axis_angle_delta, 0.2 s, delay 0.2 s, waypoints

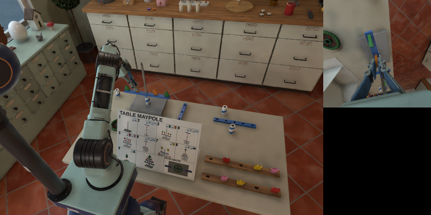R 644 126 155, 1 -41 -91, 100 1 1, 7. Base. Camera -293 -397 1065, 64 25 -72, 29 -95 -8

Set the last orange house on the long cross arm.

position: 0.1 0.0 -1.1; gripper: 0.0
base: 0.0 0.0 0.0
